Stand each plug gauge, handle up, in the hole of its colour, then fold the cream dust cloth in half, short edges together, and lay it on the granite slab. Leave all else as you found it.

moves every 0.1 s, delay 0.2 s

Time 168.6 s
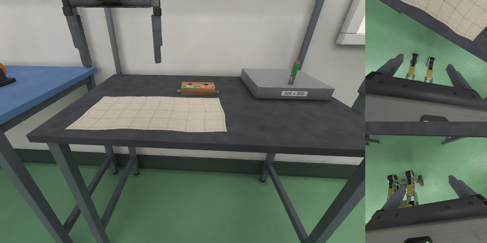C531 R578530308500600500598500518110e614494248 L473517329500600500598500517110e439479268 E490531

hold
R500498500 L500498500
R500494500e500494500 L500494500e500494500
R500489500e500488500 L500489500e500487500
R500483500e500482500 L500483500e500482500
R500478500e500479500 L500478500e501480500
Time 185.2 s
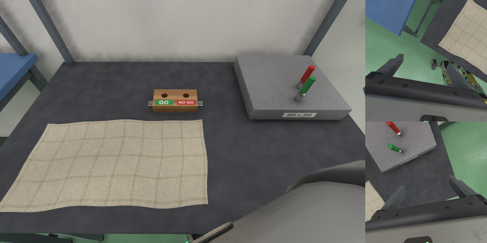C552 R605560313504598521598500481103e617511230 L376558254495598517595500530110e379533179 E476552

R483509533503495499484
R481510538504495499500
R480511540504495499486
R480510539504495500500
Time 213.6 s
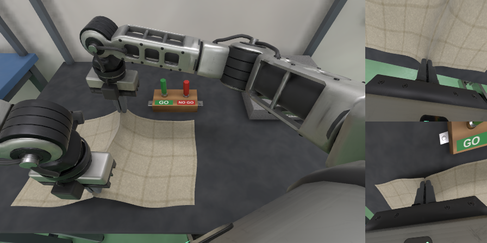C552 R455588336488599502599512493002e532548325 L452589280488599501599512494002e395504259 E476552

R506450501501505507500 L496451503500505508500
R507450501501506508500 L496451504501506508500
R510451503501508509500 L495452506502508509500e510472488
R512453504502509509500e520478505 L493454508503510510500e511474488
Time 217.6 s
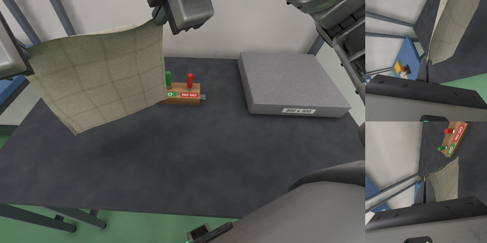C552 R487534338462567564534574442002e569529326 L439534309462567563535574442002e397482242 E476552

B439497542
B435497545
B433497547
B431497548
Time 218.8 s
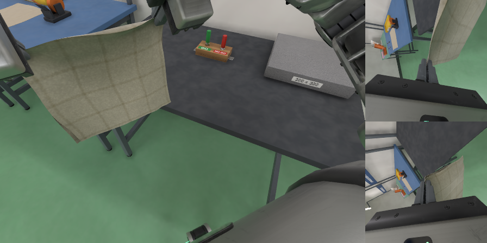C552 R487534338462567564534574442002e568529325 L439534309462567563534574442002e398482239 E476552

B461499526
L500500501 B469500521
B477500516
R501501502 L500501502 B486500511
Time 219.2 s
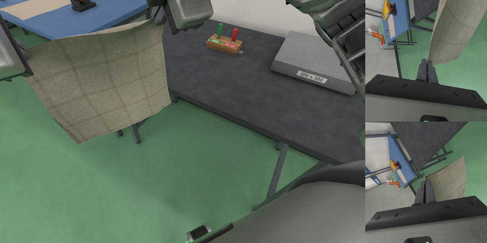C552 R487534338462567564534574442002e568529326 L439534309462567563534574442002e397482241 E476552

R501501501 B494500505
hold
hold
hold
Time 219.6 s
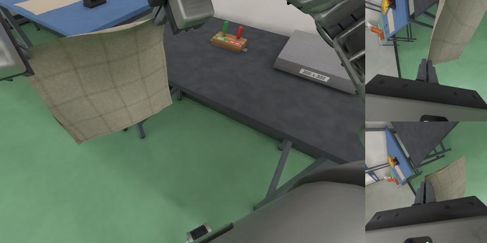C552 R487534338462567564534574442002e569529327 L439534309462567563534574442002e397482243 E476552

hold
hold
hold
hold
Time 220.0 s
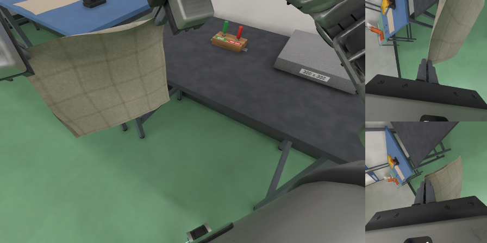C552 R487534338462567564534574442002e569529326 L439534309462567563534574442002e397482243 E476552

B502500498
B506500491
B511500482
B517500473
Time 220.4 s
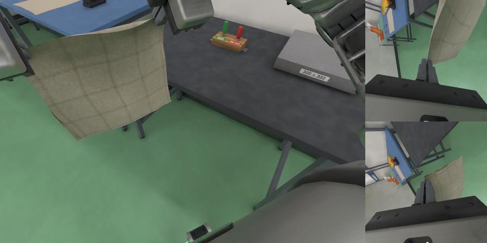C552 R487534338462567564534574442002e569529327 L439534309462567563534574442002e397482243 E476552

R501500501 B523499465
B528499457
L501500502 B532498450
B536498443
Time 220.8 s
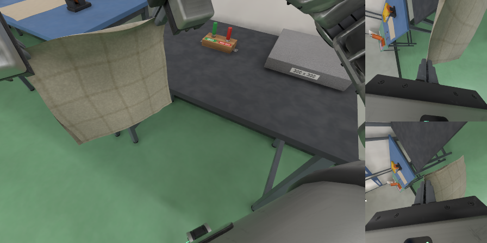C552 R488534338462567564534574442002e569529327 L439534309462567563534574442002e397482243 E476552

B540498437
R501501501 B544498432
B547497427
B549496423
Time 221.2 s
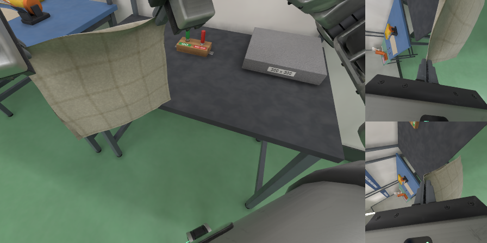C552 R488534338462567564534574442002e571529327 L439534310462567563535574442002e397482248 E476552

B550496421
R501500500500501500500 L501500500 B551496420
B551496419
B551496419
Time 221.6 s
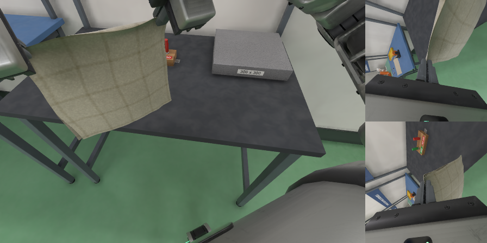C552 R488534338462567564534574442002e569529326 L439534310462567563535574442002e397482243 E476552

B551496420
B550496422
B547497426
B544497430
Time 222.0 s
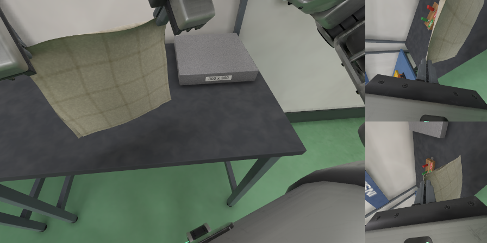C552 R488534338462567564534574442002e571529327 L439534310462567563535574442002e397482249 E476552

B541498435
B538498440
B534498447
L500500499 B529499454
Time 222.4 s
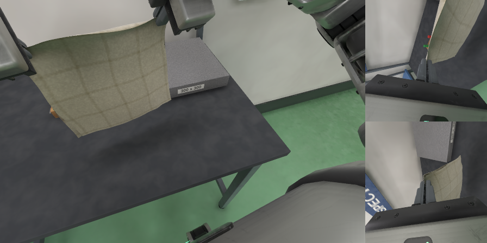C552 R488534338462567564534574442002e569529326 L439534310462567563535574442002e397482243 E476552

R500499499 B524499462
R499499499 B519500470
L499500499 B514500479
B508500488
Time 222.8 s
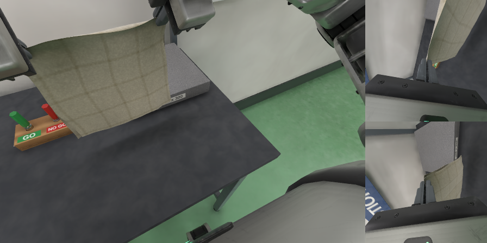C552 R488534338462567564534574442002e569529326 L439534309461567563535574442002e397482243 E476552

R499500499
L500499499
hold
hold
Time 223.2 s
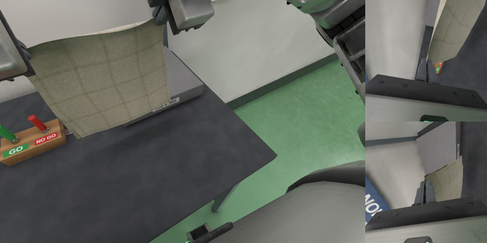C552 R487534338462567564534574442002e568529326 L439535309462567563534574442002e397482243 E476552

L500500500
hold
hold
hold
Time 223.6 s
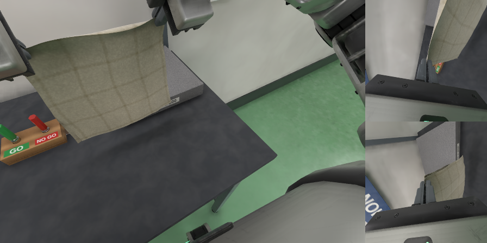C552 R487534338462567564534574442002e569529327 L439534309462567563535574442002e397482243 E476552

hold
hold
hold
hold
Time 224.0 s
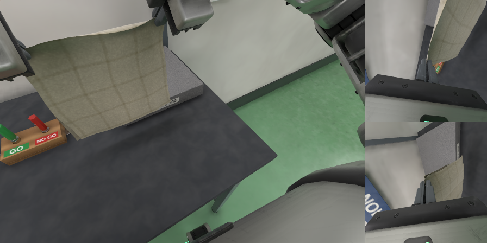C552 R487534338462567564534574442002e569529327 L439534309462567563535574442002e397482243 E476552

hold
hold
hold
hold
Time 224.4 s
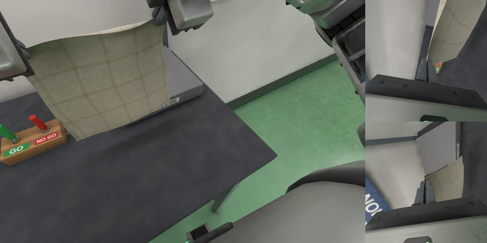C552 R487534338462567564534574442002e569529327 L439534309462567563535574442002e397482243 E476552

hold
hold
hold
hold
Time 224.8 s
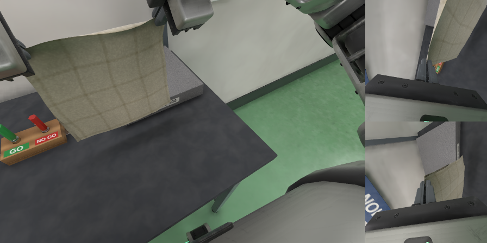C552 R487534338462567564534574442002e569529327 L439534309462567563535574442002e397482243 E476552

hold
R498498510501500501500 L498498510503499499500
R496496522502499501500 L497496521505498497500
R494498535503499502500 L495498534506498496500
R492500544504500503500 L493500543507498497500
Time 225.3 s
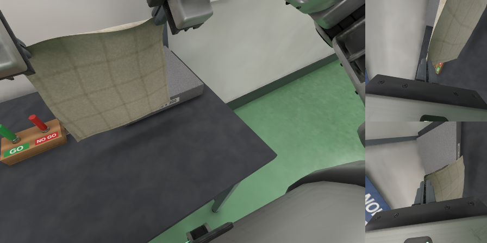C552 R486533342462566565534575443002e569529326 L438533314462566565537575446002e397483244 E476552

R492500549505500503500 L491501549508499498500
R492500552506500503500 L491500552509499498500
R492500552506501504500 L491500552509499498500
R491500552505501504500 L491500552509499498500
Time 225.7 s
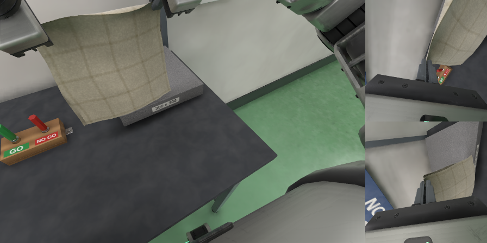C552 R483533360459561568532579448002e570532326 L435534331463561570541578454002e399488252 E476552

R491499552505500503500 L491500553509499498500
R491500552506500503500 L491500553509499498500
R492500552506500503500 L491500552509499497500
R491500552505500503500 L491500552509499497500
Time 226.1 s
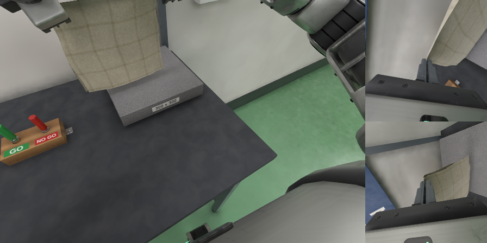C552 R480533383457554572528584453002e566534327 L431534354463553576545582465002e404495262 E476552

R491499552505500504500 L491500553509499498500
R491499552506501504500 L491500552508499498500
R492499551506501503500 L491500551508500497500
R492500549506501503500 L492500550509500497500
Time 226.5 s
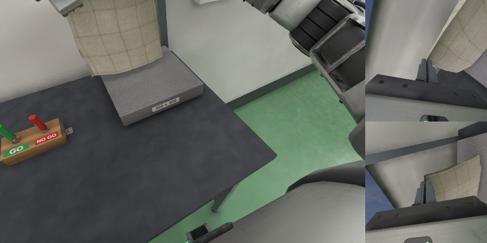C552 R476534405455547576524588459002e557534329 L428534377464545581549584475002e413503272 E476552

R495504543505500503500 L494505543509499497500
R499511533504500503500 L499512533507499497500e537521517
R505516512 L505516512503500500500e518507506
R510520492500501500500 L509517491499500502500e496495498
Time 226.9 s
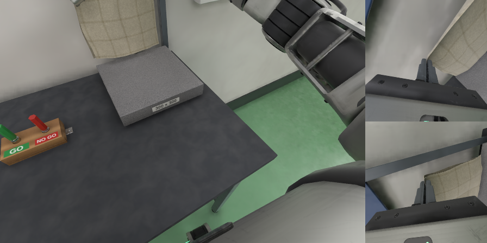C552 R473536425453540579520592465002e544532329 L425536397465538586553583485002e428514281 E476552

R512521480499500499500 L511520480497500503500
R513523478498500499500 L512523478496501504500
R514525477497500499500 L514525477494501504500
R514526475497500498500 L514525475493500503500
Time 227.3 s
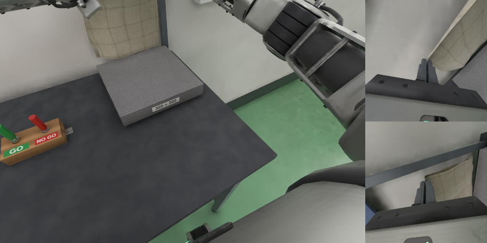C552 R477544422454540579520592466002e554539328 L429544393464538585550585484002e424511279 E476552

R515526473497500498500 L515526473493500504500
R516527472496500498500 L516526472493501504500
R517528472496500498500 L517527472493501504500
R516528472496500498500 L517527472492501504500
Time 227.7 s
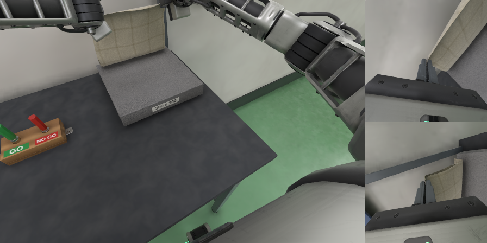C552 R485557409455545577523589461002e567546325 L436557381463544582544586474002e421509278 E476552

R516528472495500498500 L517528472492501504500
R516528472495500498500 L516529473492501504500
R516529473496500497500 L516529473492502504500
R516530473496500497500 L516529473493502503500
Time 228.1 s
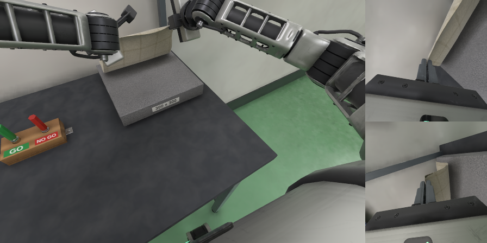C552 R491567398457550575525587456002e578550320 L443567370461550578539585465002e422509278 E476552

R515530473496500498500 L516529473493501503500
R515529474496500498500 L516529474493501504500
R515527476496500498500 L515527476493502504500
R513526478496500498500 L513526478493502502500
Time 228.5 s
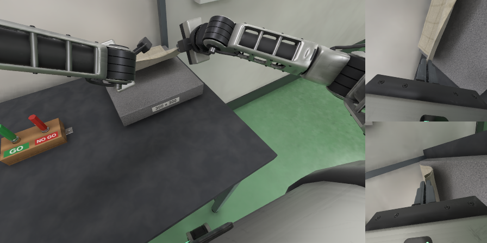C552 R499582385459556572528583451002e586553314 L450582357460556572533582454002e425512280 E476552

R511523480496500498500 L511523480494501500500
R510521483496500498500 L510520482495500499500
R509518486497500498500 L509518485496500498500
R507516487497500498500 L507516488497500498500
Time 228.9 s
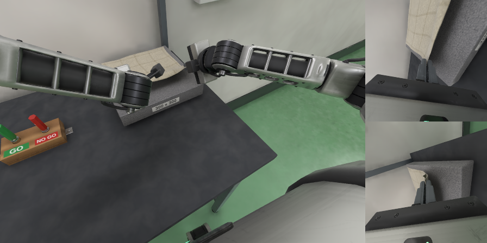C552 R503591377460561569530579447002e592554309 L455591349460561568531579447002e427515281 E476552

R504510492 L504510492
R502503498499500499500 L502503497
hold
hold
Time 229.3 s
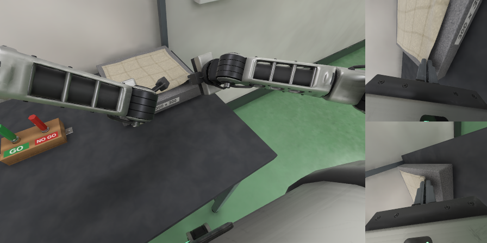C552 R506596373461564566532577445002e593554308 L457596344462564566532577444002e427517281 E476552

R500500500500500500518 L500500500500500500518
hold
hold
L502506497
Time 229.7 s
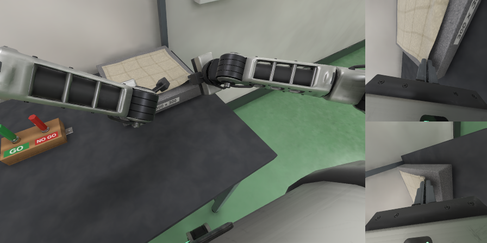C552 R506595373461563567532578445019e593554308 L457595345461563567532578446019e427517282 E476552

R501505497498500499504 L502505496498500499504
R505500492 L504500490e497499499
R511494487497498498507 L506494480497499497508e493494497
R518488491495495495500 L496486468495493492500e480486491
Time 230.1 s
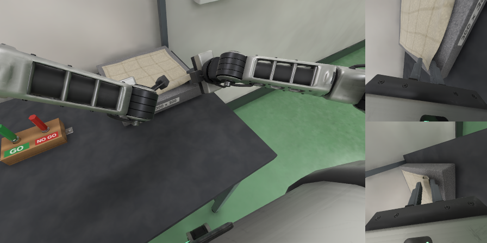C552 R506594372461564567532577445022e594553307 L457594344461563567532577446022e427516281 E476552

R522484501493491492505 L481480461494487487505e464482483
R525485509491487490500 L470481457492482482500
R527486514490486489505 L465482454490480479505
R528487515489485489500 L463482452490479478500
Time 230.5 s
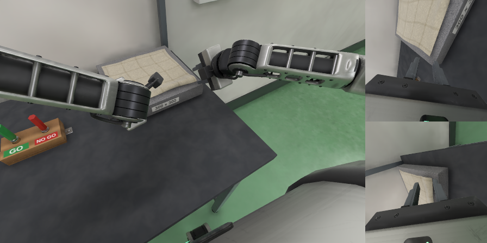C552 R514590371461572557544569443034e600544306 L453588330463573557549568445034e413510274 E476552

R527488515489484489505 L463482452490478479505
R527488515489484488500 L463482452490478479500
R527487515489484488504 L464482453490479478504
R527487515490485489500 L466482455490480479500
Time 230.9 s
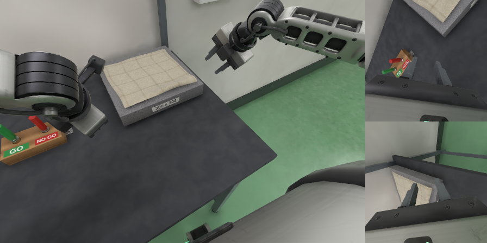C552 R528583378465588533570548447044e598539309 L435580307477592533585535461044e390506253 E476552

R526489514491487489500 L469483458491481481500
R521491510493489491500 L476486466492485485500
R514494507495492494500 L483490476494489489500
R508497504497496496500 L491494487497494494500
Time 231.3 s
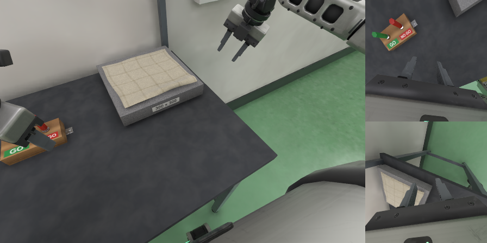C552 R538579384473595516584531456048e591537315 L423573292495598518598508482048e376510227 E476552

R503499502499499498503 L496498496499498498503
hold
R500501500
hold
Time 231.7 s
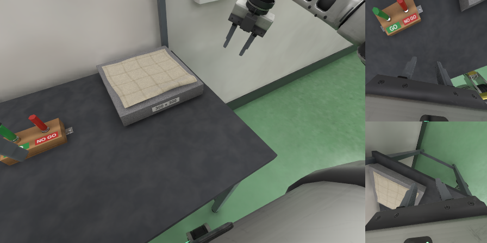C552 R541577385476597510588526460051e589536317 L420571287502599514599500489051e375511222 E476552

hold
hold
hold
hold
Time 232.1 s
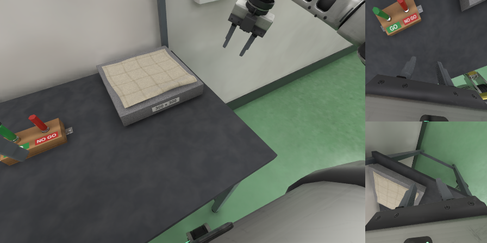C552 R541577385476597511588526460051e589536317 L420571287502599514599500489051e375511222 E476552

hold
hold
hold
hold
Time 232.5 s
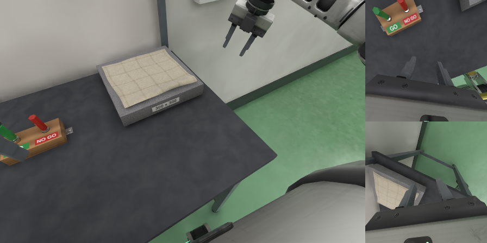C552 R541577385476597511588526460051e589536317 L420571287502599514599500489051e375511222 E476552

hold
hold
hold
hold
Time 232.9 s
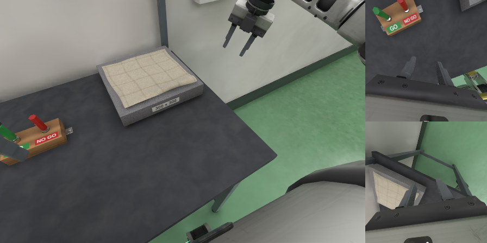C552 R541577385476597511588526460051e589536317 L420571287502599514599500489051e375511222 E476552

done
